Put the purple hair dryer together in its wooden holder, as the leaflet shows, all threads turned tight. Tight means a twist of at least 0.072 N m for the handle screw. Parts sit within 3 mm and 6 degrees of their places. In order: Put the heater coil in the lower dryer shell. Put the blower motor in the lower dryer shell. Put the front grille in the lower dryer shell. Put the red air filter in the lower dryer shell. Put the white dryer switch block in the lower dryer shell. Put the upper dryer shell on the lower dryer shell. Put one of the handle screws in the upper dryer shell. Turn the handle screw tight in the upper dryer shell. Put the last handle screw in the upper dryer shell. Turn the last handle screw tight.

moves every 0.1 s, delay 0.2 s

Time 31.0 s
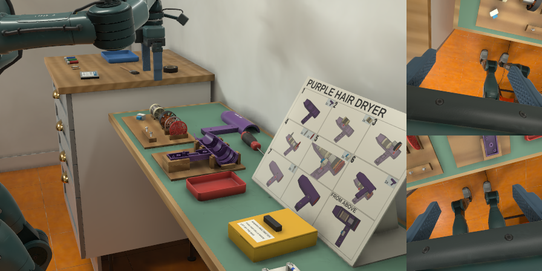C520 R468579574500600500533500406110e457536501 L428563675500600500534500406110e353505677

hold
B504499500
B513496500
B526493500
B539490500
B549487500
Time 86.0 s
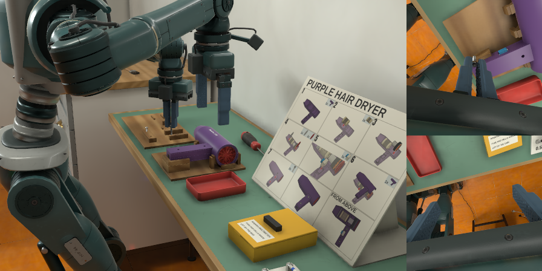C520 R506579488500600500533500406110e459540432 L482615572499600501595501470008e465572641

L505510491
L502506497
L500502499
hold
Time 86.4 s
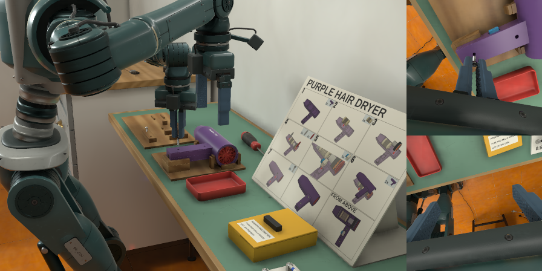C520 R506579488500600500533500406110e459540432 L485619564499600500596501474008e466573636

hold
L500503501500502500500
L499506501500503501500
L499507501
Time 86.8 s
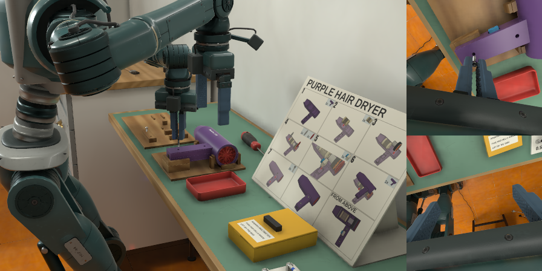C520 R506579488500600500533500406110e459540432 L485619564499600500596500472008e466574636

L500506501
hold
hold
L500500500
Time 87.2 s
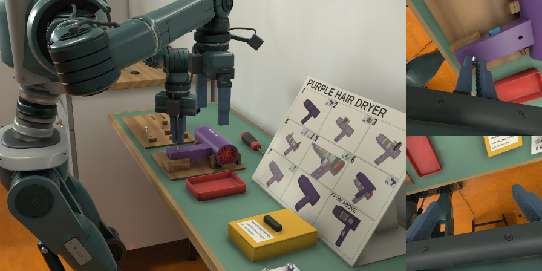C520 R506579488500600500533500406110e459540432 L485622565498600500596501471008e465575636

hold
L500501500
L500504500
L500507500
L500509500
L500509500
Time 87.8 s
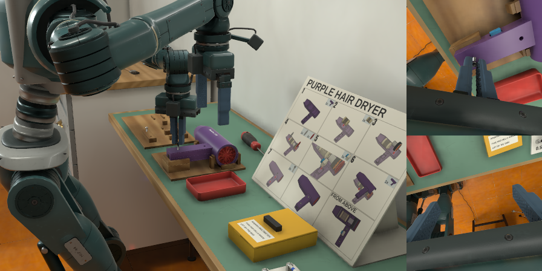C520 R506579488500600500533500406110e459540432 L485623565499600500596501471008e465575636

L500507500
L500505500500502499500
L499503500500512499500
L499503500500525500500
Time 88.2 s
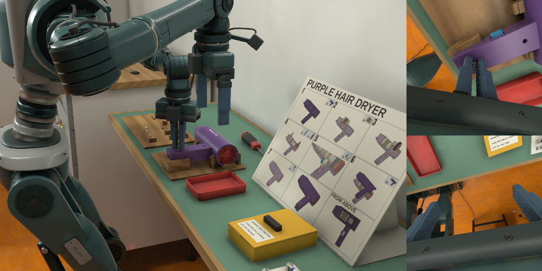C520 R506579488500600500533500406110e459540432 L485626565499600500595501470008e464576636

L499503500500541501500
L499503500500553500500
L499503500500557500500e507484502
L499503500500558500500
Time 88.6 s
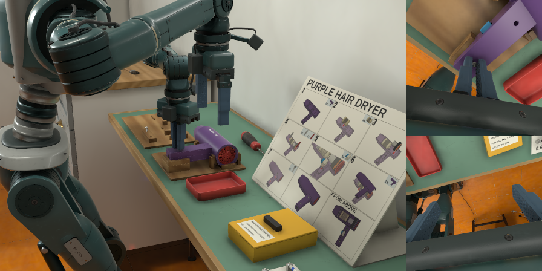C520 R506579488500600500533500406110e459540432 L485626565499600500564500423008e466573637

L499503500500559500500
L499503500500559500500
L499503500501559500500
L499502501501559500500
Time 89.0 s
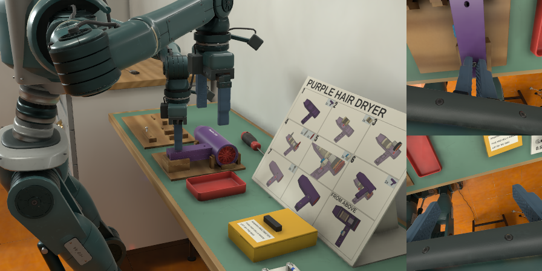C520 R506579488500600500533500406110e459540432 L485626565499600499494499400008e468568637

L499502501500559500500e504486500
L499502501500559500500
L499502501501559500500
L499502501501558500500
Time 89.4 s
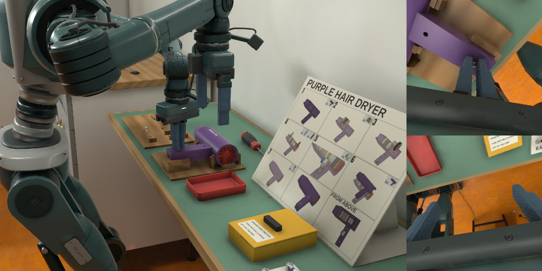C520 R506579488500600500533500406110e459540431 L485626564499600499414499450008e470561637

L500502501500559500500
L500502501500559500500
L500501501500559499500
L500501501501558499500e503488498
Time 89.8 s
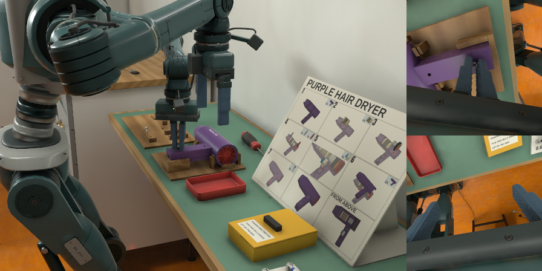C520 R506579488500600500533500406110e459540432 L485626564499600499406499534008e471557637

L500501500501559499500
L500501500500559500500
L500501500500558500500
L500501500500558500500
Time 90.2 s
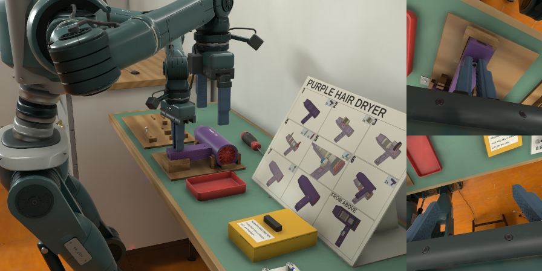C520 R506579488500600500533500406110e459540432 L485626565499600500466500594008e472553636

L500501500500559500500
L500500500500556499500e502491497
L500500500500546499500
L500500500500533500500
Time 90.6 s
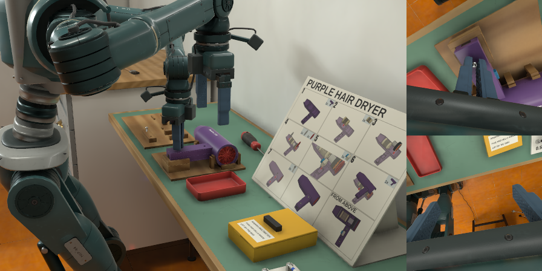C520 R506579488500600500533500406110e459540432 L485626565499600500549501587008e473550635

L500500500500518500500
L500500499500506500500
hold
hold
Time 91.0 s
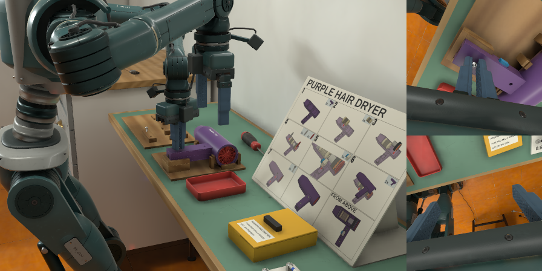C520 R506579488500600500533500406110e459540432 L485626565499600500574501567008e473549635

L499500500500500500510
L499500500500500500505
hold
hold
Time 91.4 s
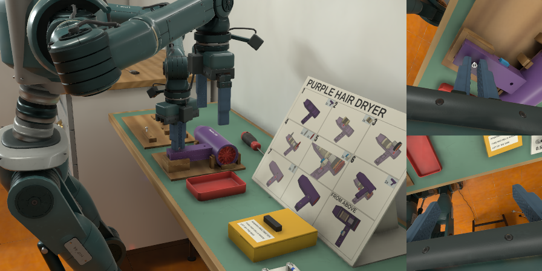C520 R506579488500600500533500406110e459540432 L485626564499600500574501567013e473549635

L501500500500498500500
L501500500500488500500
L500500500500475500500
L500500500500460500500
L499500500500448500500e499504502
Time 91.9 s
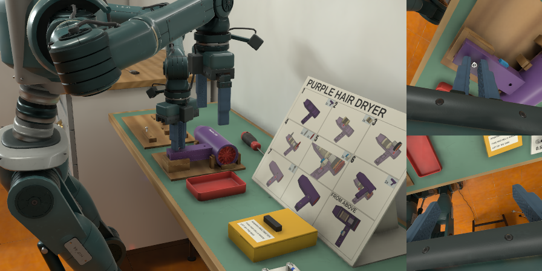C520 R506579488500600500533500406110e459540432 L485626565499600500565501576013e473550635

L500500500500443500500
L500500500500441500500
L500500500500442501500e499505501
L500500500500442501500
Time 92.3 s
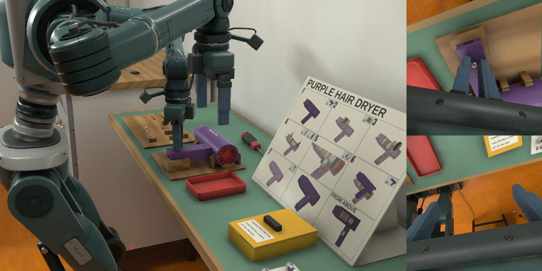C520 R506579488500600500533500406110e459540432 L485626565499600500493500600013e472553636

L500500500500442500500
L500500501500442500500
L500500500500442500500e498508502
L500500500500441500500
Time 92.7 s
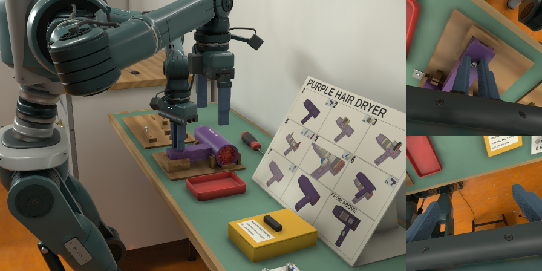C520 R506579488500600500533500406110e459540432 L485626564499600500426499567013e472555636

L500500500500442501500
L500500500500442501500e498508500
L500500500500442500500
L500500500500442500500
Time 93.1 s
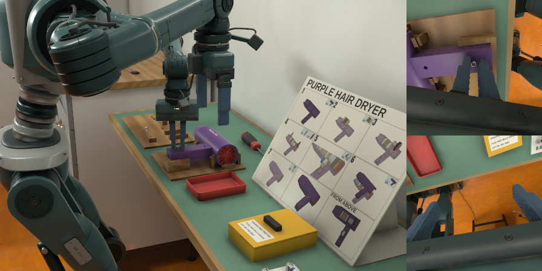C520 R506579488500600500533500406110e459540432 L485626565499600499401499486013e471559637

L500500500500442501500
L500500500500442501500e497510499
L500500500501442500500
L500500500501441500500
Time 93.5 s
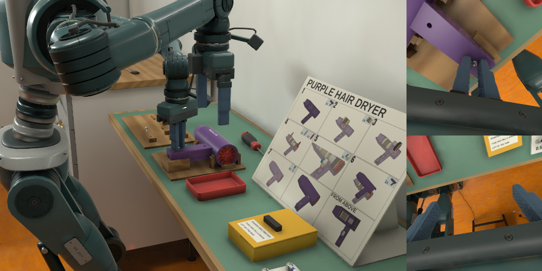C520 R506579488500600500533500406110e459540432 L485626565499600499456499410013e469564637

L500500500500442500500e496512500
L500500500500442500500
L500500500500442500500
L500500500500443500500e494513499
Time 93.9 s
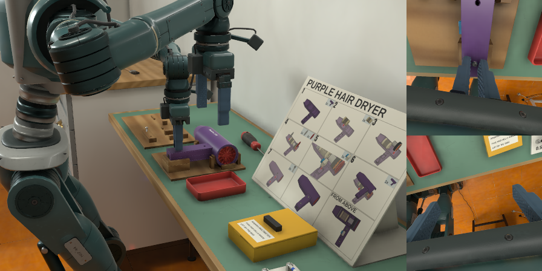C520 R506579488500600500533500406110e459540432 L485626565499600500541500409013e467570637

L500501501500454500500
L500501501500467500487
L500501500500483500500
L500500500500494500500
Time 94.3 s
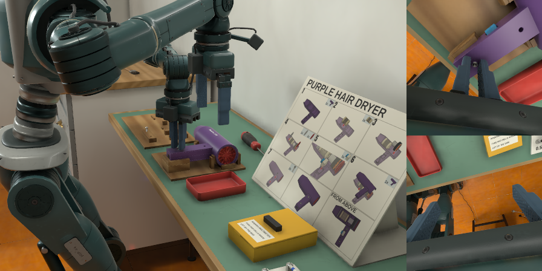C520 R506579488500600500533500406110e459540432 L485626565499600500590501456013e465574636

hold
L500500500500502500500
L500500500500513500500
L499500500500525500500
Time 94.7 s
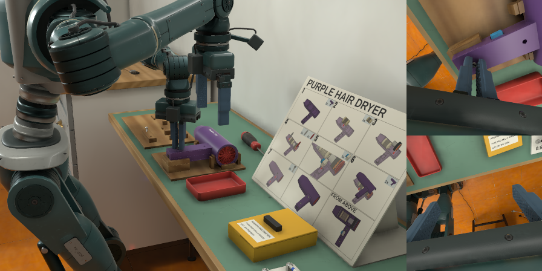C520 R506579488500600500533500406110e459540431 L485626565499600500596501471008e465575636

L499500500500540500500
L499500500500552500500e507484502
L499500500500557500500
L499500500500559500500
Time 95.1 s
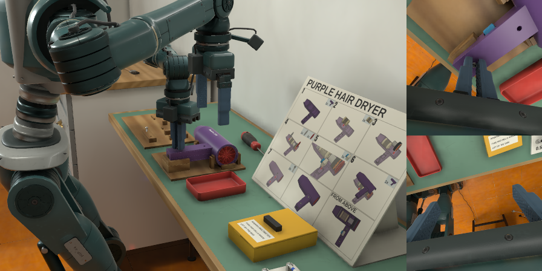C520 R506579488500600500533500406110e459540431 L485626565499600500579501439008e466573637

L499500500500559500500
L499500500500558500500
L499500500500558500500
L499500501501558500500e505485499
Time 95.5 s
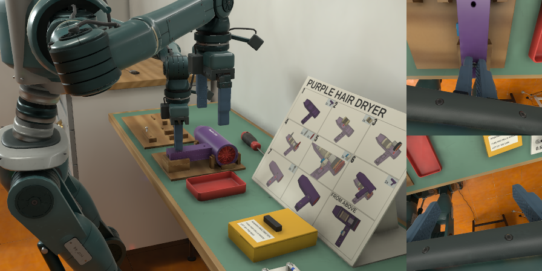C520 R506579488500600500533500406110e459540432 L485626564499600499493499400008e469566637

L499500501501558500500
L499500501500558500500
L499500501500558500500
L500500501501558500500
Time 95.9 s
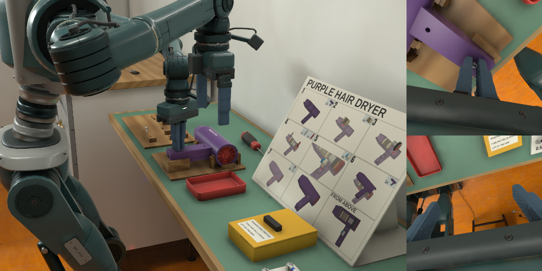C520 R506579488500600500533500406110e459540432 L485626564499600499426499432008e470561637

L500500501501558499500e504487497
L500500501500558499500
L500500501500558500500
L500501501500558500500
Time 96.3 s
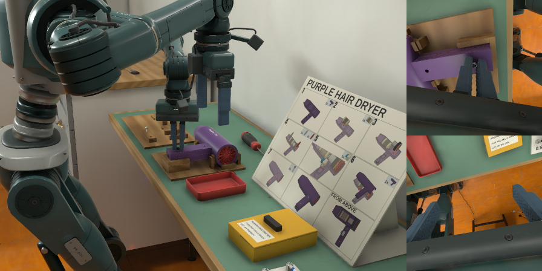C520 R506579488500600500533500406110e459540432 L485626564499600499403499524008e472556636

L500501501500557499500
L500501501500557499500
L500501501500558500500
L500501500500558500500e502490498
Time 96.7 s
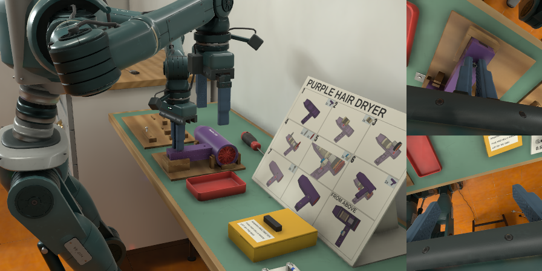C520 R506579488500600500533500406110e459540432 L485626564499600499446500584008e472554636

L500501500500559499500
L500501500500556499500
L500501500500546500500
L500501500500534500500
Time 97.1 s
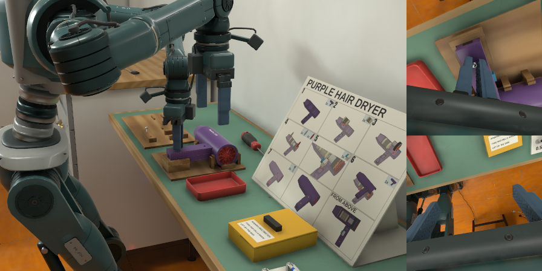C520 R506579488500600500533500406110e459540432 L485626565499600499540501592008e473550635

L500501499500518500500
hold
hold
L500501499500500500510
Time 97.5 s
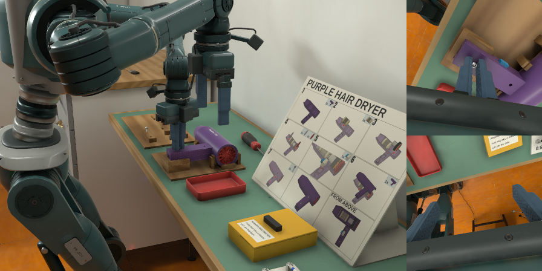C520 R506579488500600500533500406110e459540432 L485626565499600500574501567008e473549635

L500501499500500500505
L500500500500498500500
L500499500500487500500
L500499500500475500500
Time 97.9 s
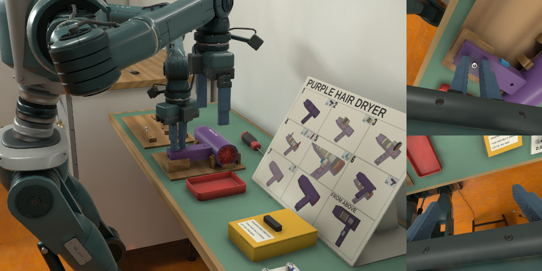C520 R506579488500600500533500406110e459540432 L485626565498600500574501567013e473549635

L500499500500460500500e500501500
L500499500500448500500
L500500500500443500500
L500500500500443500500
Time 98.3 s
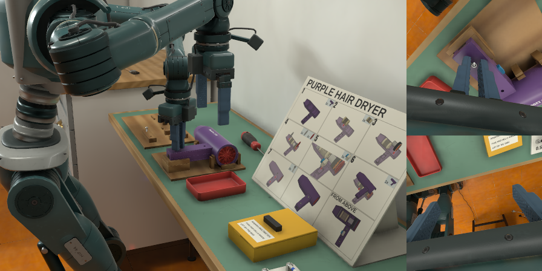C520 R506579488500600500533500406110e459540432 L485626565499600500545501589013e473550635

L500500500500442500500
L500500499500441500500e499505500
L500500500500442501500
L500500500500442501500
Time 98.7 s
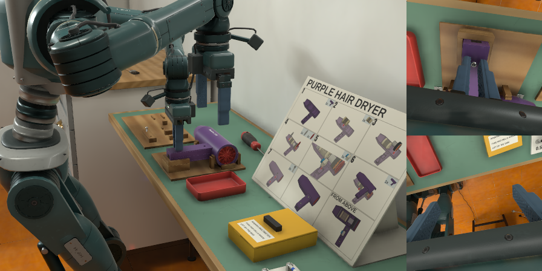C520 R506579488500600500533500406110e459541432 L485626565499600499462500592013e472553636

L500501500501442500500
L500500501501442500500e499506500
L500500500500442500500
L500500500500442500500
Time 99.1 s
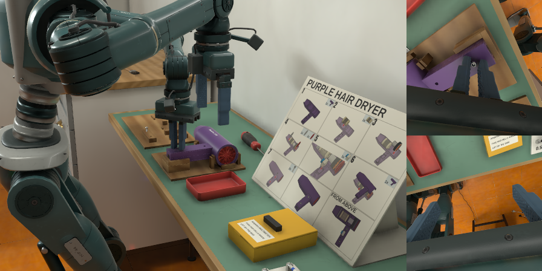C520 R506579488500600500533500406110e459540432 L485626565499600500402499519013e471557636

L500500500500442500500
L500500500500442501500e497509501
L500500500500442500500
L500500500500442500500
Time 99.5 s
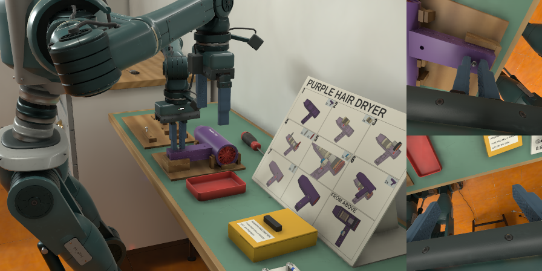C520 R506579488500600500533500406110e459540432 L485626565499600500423499437013e470561637

L500500500500442500500e497510500
L500500500500442501500
L500500500500442500500
L500500500500442500500
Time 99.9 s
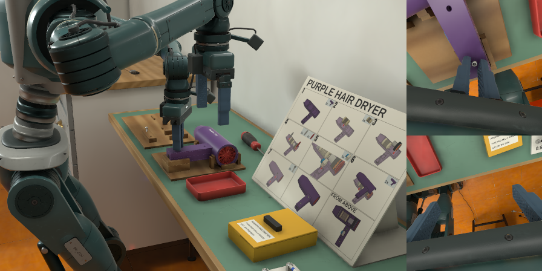C520 R506579488500600500533500406110e459540432 L485626565499600500499500400013e468566637

L500500500500442500500e495512499
L500501500500444500500
L500501501500454500500
L500500500500467500487
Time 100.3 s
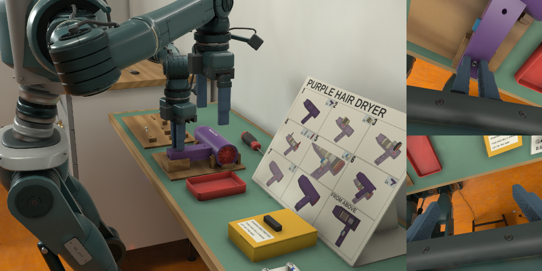C520 R506579488500600500533500406110e459540432 L485626565499600500576501435013e466572637

L500500500500482500500
hold
hold
L500500500500502500500
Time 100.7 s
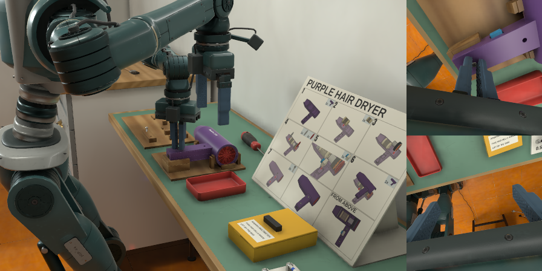C520 R506579488500600500533500406110e459540431 L485626565499600500595501470008e465575636

L500501500500512500500
L500501500500525500500e505490501
L500501500500540500500
L500501500500552500500
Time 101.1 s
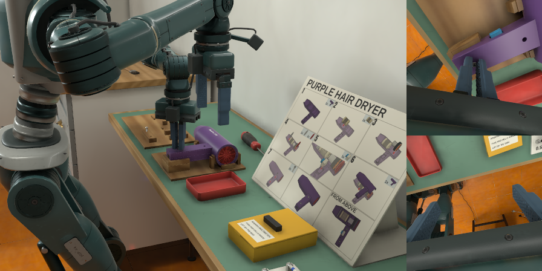C520 R506579488500600500533500406110e459540431 L485626565499600499591501459008e466573637

L499501500500558500500
L499501500500558500500
L499501500500558500500e505486500
L499501500500559500500
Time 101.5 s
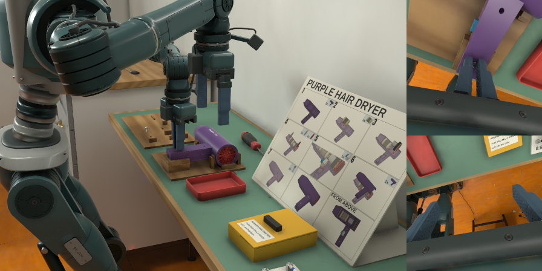C520 R506579488500600500533500406110e459540432 L485626565499600499546500411008e467569637

L499501500500558500500
L499501500500557500500
L499501501500558499500
L499501501500559499500e504487499
